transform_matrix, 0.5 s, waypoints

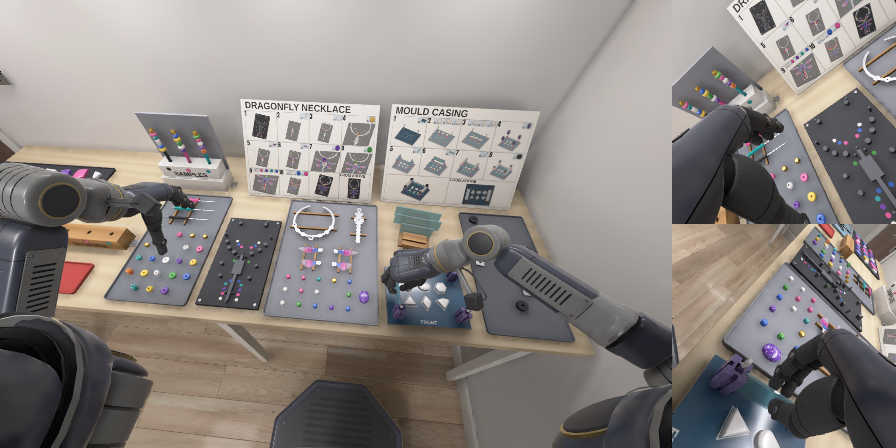R 386 -122 58, 4 5 -100, -3 100 5, 6, tips 15 36 124, 24 57 125, 7 57 125, -10 41 56, -22 42 51. L 404 368 230, 0 0 -100, -100 0 0, 96, tips 15 12 123, 21 -106 124, 4 -106 125, -13 -107 122, -28 -104 102. Base. Camera 107 7 664, 60 5 -80, 9 -100 0
right matrix: -0.999 -0.030 0.037 0.386 -0.028 0.998 0.050 -0.122 -0.038 0.049 -0.998 0.058; gripper: 0.006; thumb: 0.015 0.036 0.124; index: 0.024 0.057 0.125; middle: 0.007 0.057 0.125; ring: -0.010 0.041 0.056; little: -0.022 0.042 0.051
left matrix: 0.000 -1.000 -0.003 0.404 -1.000 0.000 -0.001 0.368 0.001 0.003 -1.000 0.230; gripper: 0.096; thumb: 0.015 0.012 0.123; index: 0.021 -0.106 0.124; middle: 0.004 -0.106 0.125; ring: -0.013 -0.107 0.122; little: -0.028 -0.104 0.102
base: 0.000 0.000 0.000

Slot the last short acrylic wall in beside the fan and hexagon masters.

right matrix: -0.999 0.014 0.038 0.390 0.015 0.999 0.049 -0.124 -0.038 0.049 -0.998 0.075; gripper: 0.011; thumb: 0.015 0.035 0.124; index: 0.024 0.060 0.125; middle: 0.007 0.060 0.125; ring: -0.010 0.040 0.062; little: -0.020 0.039 0.056
